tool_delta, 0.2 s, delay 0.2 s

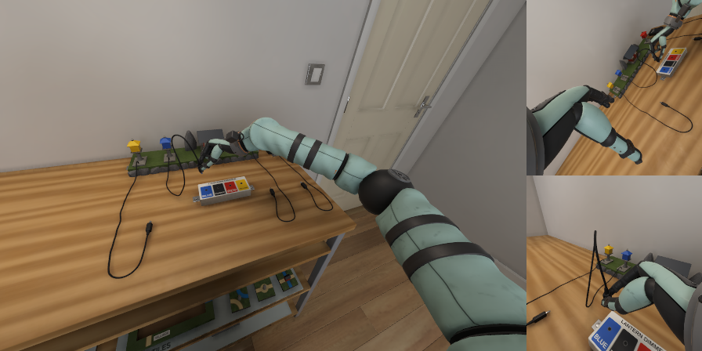R -156 284 416, -59 72 -36, -62 -11 78, 1, tips 13 30 105, 13 49 107, 6 38 53. L -348 97 162, 0 100 0, 10 0 -100, 81, tips 13 10 103, 18 -89 104, 3 -90 105. Base. Camera 408, 4 59 80, 100 -6 0

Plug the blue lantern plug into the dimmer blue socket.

R468498524498514514499t502512496i502486495m500500500 B500500500
